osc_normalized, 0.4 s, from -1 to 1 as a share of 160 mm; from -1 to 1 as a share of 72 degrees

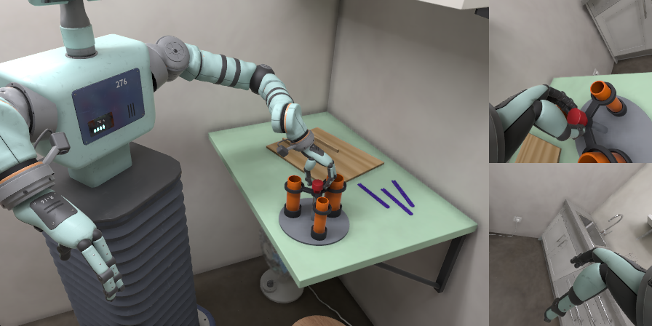R 445 -343 358, 0 0 -100, 100 0 0, 81, tips 13 -10 103, 18 89 104, 3 90 105. L 501 287 133, -1 -1 -100, -93 -37 1, 27, tips 13 -19 105, 20 -59 105, 6 -58 106. Base. Camera 790 -504 721, -47 70 -54, 84 55 -1

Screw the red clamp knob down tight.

[-0.002, 0.003, 0.002, 0.000, 0.000, 0.000, -1.00, 0.000, 0.000, 0.000, 0.000, 0.000, 0.000, 0.000, 0.000, 0.000, -0.009, -0.003, -0.003, -0.007, -0.004, -0.615, 0.77, 0.000, -0.063, -0.015, -0.007, 0.029, -0.008, -0.006, 0.023, -0.013, 0.000, 0.000, 0.000]
